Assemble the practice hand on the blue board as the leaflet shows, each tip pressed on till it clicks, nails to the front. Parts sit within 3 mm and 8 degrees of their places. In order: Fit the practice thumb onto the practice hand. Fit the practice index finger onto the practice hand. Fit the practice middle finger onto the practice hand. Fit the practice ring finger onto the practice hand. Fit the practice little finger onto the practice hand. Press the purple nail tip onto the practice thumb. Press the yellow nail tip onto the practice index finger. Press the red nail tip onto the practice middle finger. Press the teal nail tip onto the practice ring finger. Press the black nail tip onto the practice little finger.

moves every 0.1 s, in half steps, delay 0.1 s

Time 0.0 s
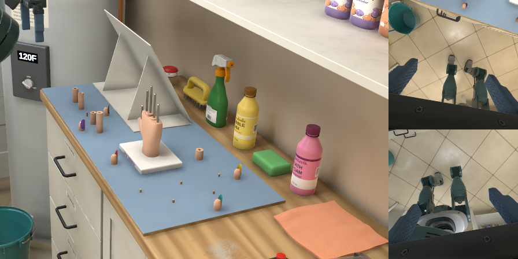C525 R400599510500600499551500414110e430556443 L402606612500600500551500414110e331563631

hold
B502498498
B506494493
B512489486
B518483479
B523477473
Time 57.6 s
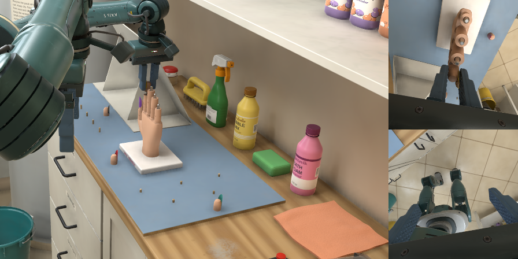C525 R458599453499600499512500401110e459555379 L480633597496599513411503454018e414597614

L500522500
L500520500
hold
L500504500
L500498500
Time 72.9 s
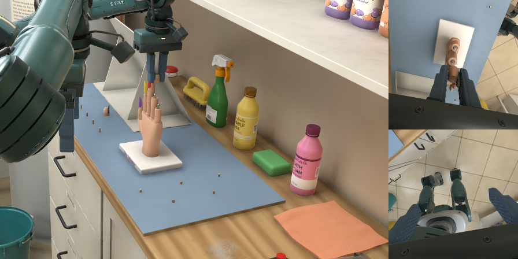C525 R458599453499600499512500401110e459556379 L486623586500600500411500454018e420592612

L500538502501502494500
L499536502
L500526500
L500520500
L500518500
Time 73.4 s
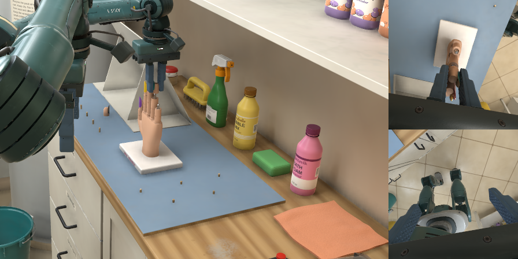C525 R458599453499600499512500401110e459556379 L486630586503600500411502455018e417594613

L500520500
L500522500
hold
hold
L500502500
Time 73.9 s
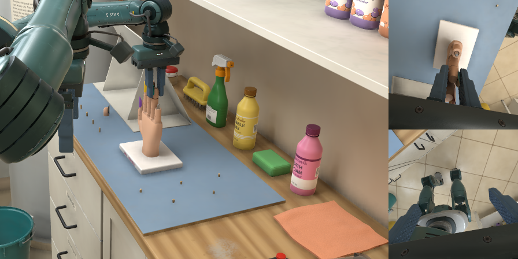C525 R458599452499600500512500401110e459556379 L486633586503600501411503455018e417595613

L500496500
L500494500
hold
hold
L500500500
hold
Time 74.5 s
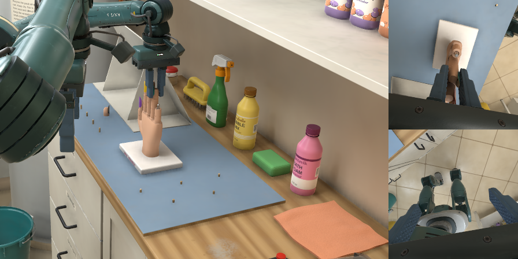C525 R458599453499600499512499401110e459556379 L486633586502600500411502455018e417595613

hold
hold
L500500500500500500511
hold
hold
hold
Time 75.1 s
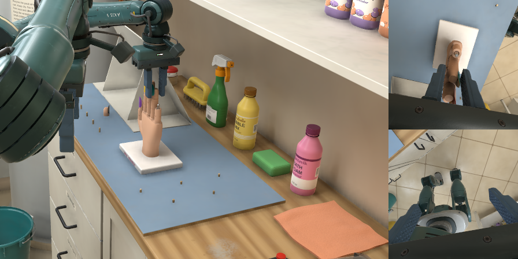C525 R458599453499600499512500401110e459556379 L486633586503600500411503455029e417595613

L498490500500500500511
L498466500
L497440505
L493414514500502500500
L481416531500506500500
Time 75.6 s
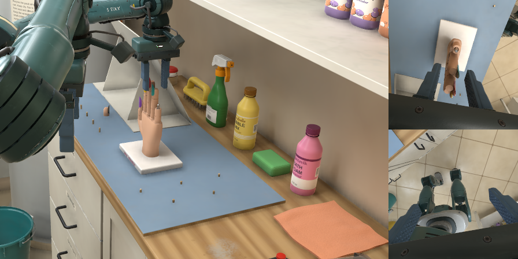C525 R458599453499600499512500401110e459556379 L485626586503600500411503455040e417594613

L461458559500510500500
L447508579500512500500
L445548581498512500500
L450572574498512500500
L451580571500512500500
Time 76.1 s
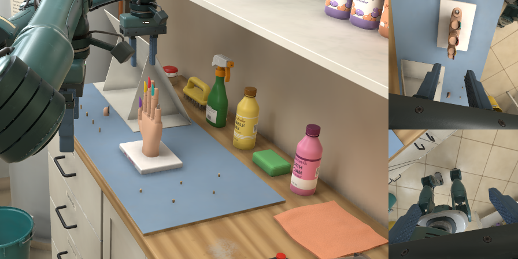C525 R458599453499600499512500401110e459556379 L475619602503600499407503463040e405593615

L452578573502512501500
L453574577502512501500
L452572582502514501500
L451566586502518501500
L454558589502520501500
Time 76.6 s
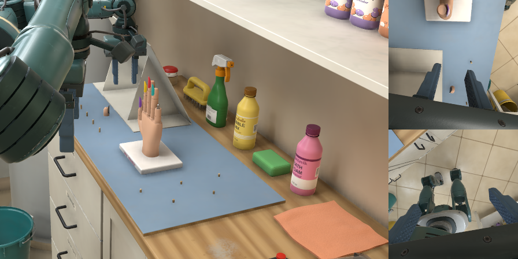C525 R458599453499600500512500401110e459556379 L462641623502600499403502474040e387595615

L455556593503524503500e481502498
L458556590503528503500e492504500
L460558590502528501500e500504502
L465558578500524500500e509504502
L478550553500518500500
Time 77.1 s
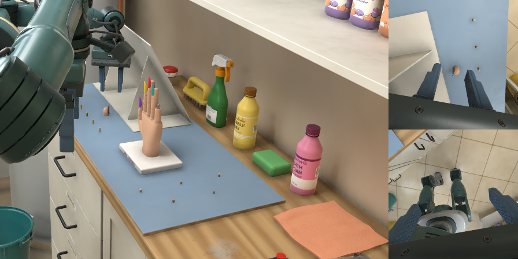C525 R458599453499600500512500401110e459556379 L450657648500600500400500497040e382595614

L489538529502512501500
L495518512
L499504502500500500500
hold
hold
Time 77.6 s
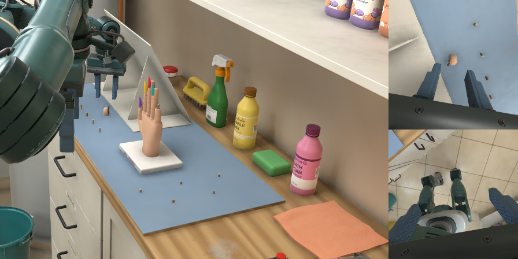C525 R458599453499600499512500401110e459556379 L446665655500600500400500507040e385596615

hold
hold
L502500500
hold
L502500500
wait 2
L500518498500500500489
L500536498500498500500
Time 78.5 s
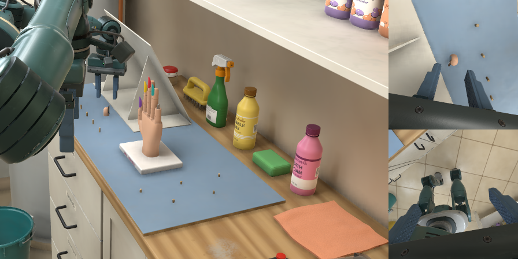C525 R458599453499600499512500401110e459556379 L447665655500600500400500506040e385596615

L498548499
L498554499500498500500
L500546500
L500532500500500500471
L500516500
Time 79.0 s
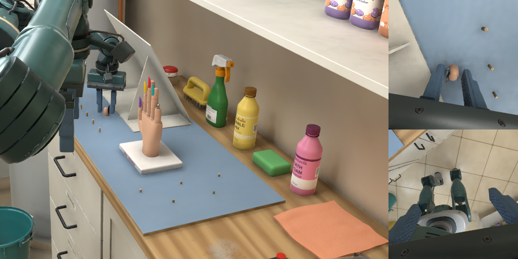C525 R458599453499600499512500401110e459556379 L446678655500600500400500505024e388597615

hold
hold
L500498500
L499478496500504500500
L499452488500512500500
L499432463500532500500
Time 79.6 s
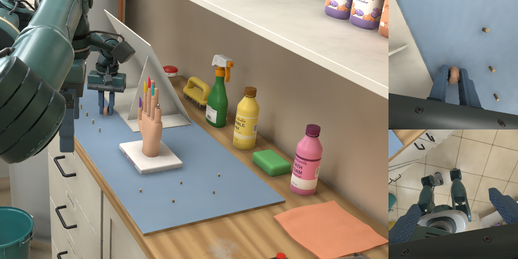C525 R458599453499600499512499401110e459556379 L446677655500600500400500506018e388597615

L499424443500554500500
L498420433498564500500e451494491
L499420428498568500500
L501426426498568500500
L504428423499568502500
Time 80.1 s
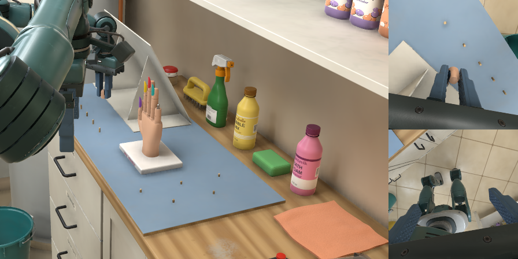C525 R458599453499600499512499401110e459556379 L446656640500600501414500552018e376594613

L509430418499566502500
L512430413498566500500
L517434408498568500500
L522438404496568501500
L530442402496568501500
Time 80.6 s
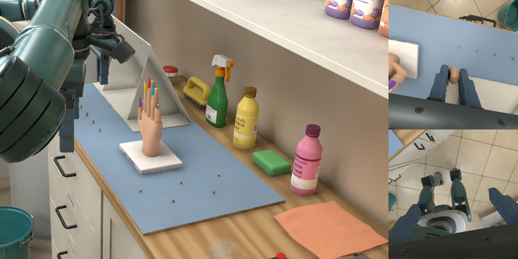C525 R458599453499600499512499401110e459556379 L448637617500600501462499592018e374594612

L537448407498566500500
L546454417498566500500
L557458429498568500500
L566464441498568500500
L573470452500566500500e602494496
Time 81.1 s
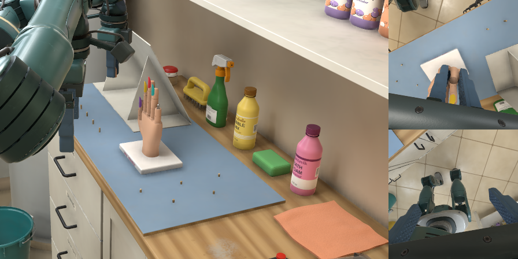C525 R458599453499600499512499401110e459556379 L459623594500600500525500597018e392594616

L579474460500566500500e600490488
L585482467500566500500e597488483
L586504471500564500500
L578528473500560498500
L552548483500540498500
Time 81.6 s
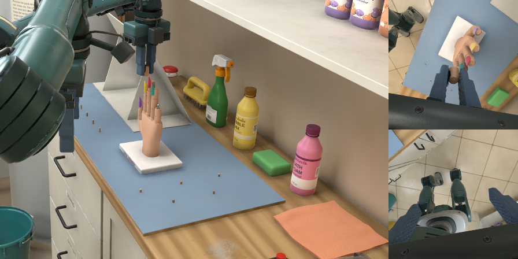C525 R458599453499600499512499401110e459556379 L481618583499600500578501563018e419593613

L525552492501520498500
L508534498
L500512500
hold
hold
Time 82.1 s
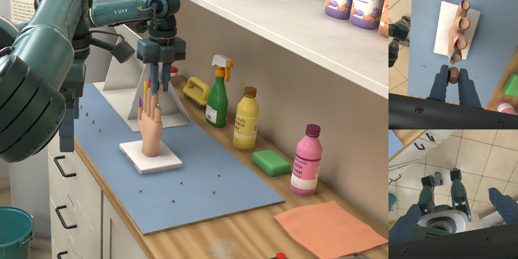C525 R458599453499600499512500401110e459556379 L488627581500600500589500546018e424595611

hold
hold
hold
L500500502
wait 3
L498522499500500498500
L498542499499500496500
L498542500
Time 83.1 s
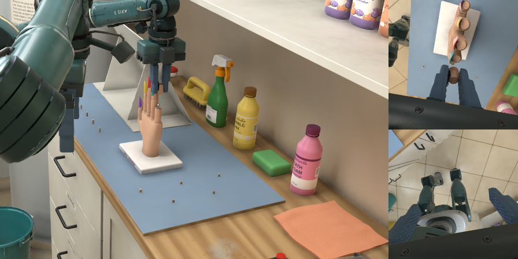C525 R458599453499600499512500401110e459556379 L488629581501600500588499547018e423596611

L498528500
L500522500
L500520500
L498522500
L498522500
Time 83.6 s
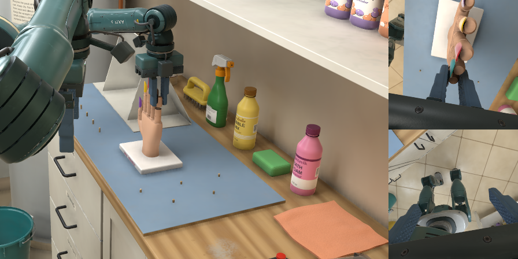C525 R458599452499600500512500401110e459556379 L488637581503600500588498547018e421598612

L498520500
hold
L498504500
L498498500
L498496500
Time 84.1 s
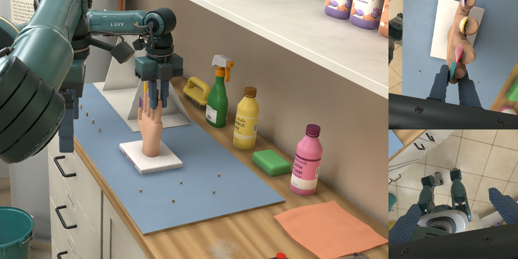C525 R458599452499600499512500401110e459556379 L488638581503600500588498547018e420599612

hold
hold
L500500500
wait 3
L498500500500500500511
hold
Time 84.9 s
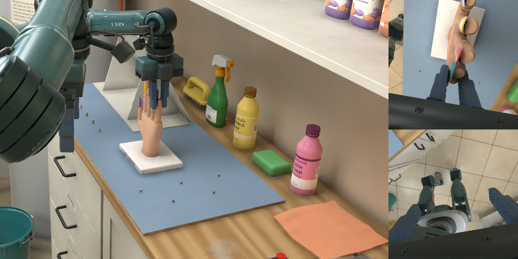C525 R458599453499600499512500401110e459556379 L488638581502600500588498547018e421599612

hold
hold
L500490500500500500511
L500462500
L495434495
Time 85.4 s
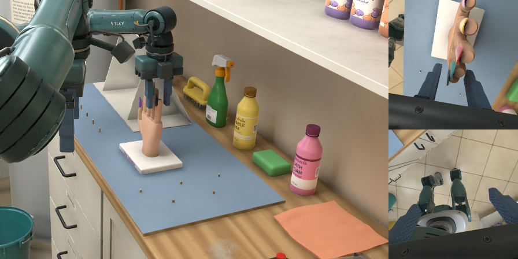C525 R458599453499600499512499401110e459556379 L488636581502600500588498547040e421598612

L484410483
L460412471
L424444459498498499500
L405480455
L415500465500500502500
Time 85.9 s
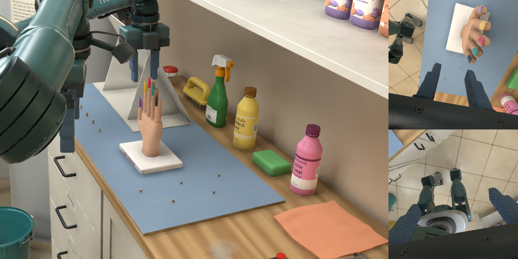C525 R458599453499600499512500401110e459556379 L476618574503600499588497547040e420594613

L443506477
L472504488500502502500
hold
hold
L500502500
hold
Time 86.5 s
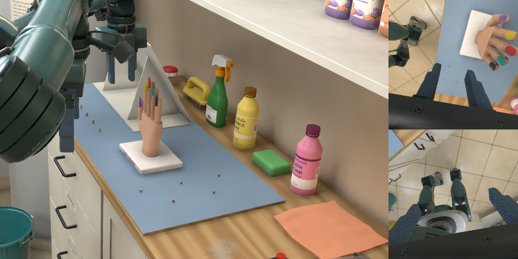C525 R458599453499600499512500401110e459556379 L466618570503600500589497546040e413594614

hold
hold
hold
hold
hold
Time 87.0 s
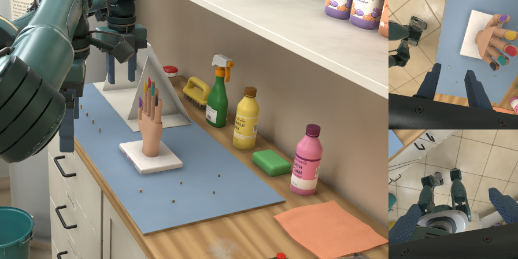C525 R458599453499600499512500401110e459556379 L466618569502600500589498546040e413594614

hold
hold
hold
hold
hold
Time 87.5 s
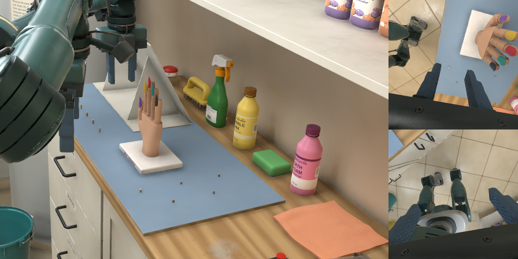C525 R458599453499600499512500401110e459556379 L466618569502600500589498546040e412594614

done
